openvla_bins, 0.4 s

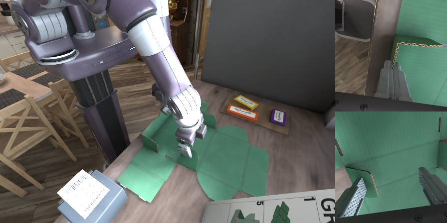R 90 103 535, 24 56 79, 46 -78 42, 94. L -9 -8 667, 2 74 67, 86 33 -38, 2. Base. Camera 497, -2 -75 -66

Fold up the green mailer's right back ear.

134 138 152 128 128 128 255 128 128 128 128 128 128 0 128 128 128
